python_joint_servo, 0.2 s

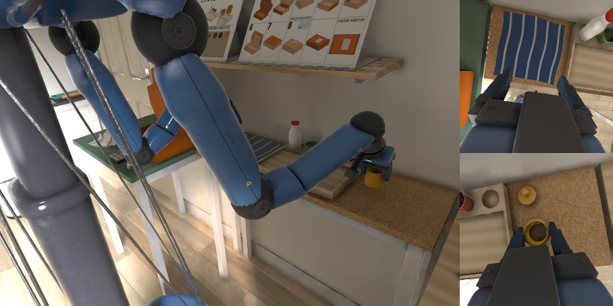R joints 23 13 101 13 -82 -22, 599 -376 81, 57 1 -82, 2 -100 0, 51. L joints -13 8 129 -7 -106 9, 516 145 170, 50 1 -86, 0 -100 -1, 94. Torso joints 670. Base. Camera -181 -608 526, 61 66 -44, 71 -70 -8
right.servo_j([0.393, 0.229, 1.760, 0.232, -1.424, -0.378])
right.gripper.move(0.051)
left.servo_j([-0.218, 0.133, 2.244, -0.119, -1.858, 0.154])
left.gripper.move(0.094)
torso.move(0.670)
base.move(0.000, 0.000, 0.000)

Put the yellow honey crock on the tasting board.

right.servo_j([0.393, 0.228, 1.762, 0.233, -1.425, -0.378])
right.gripper.move(0.040)
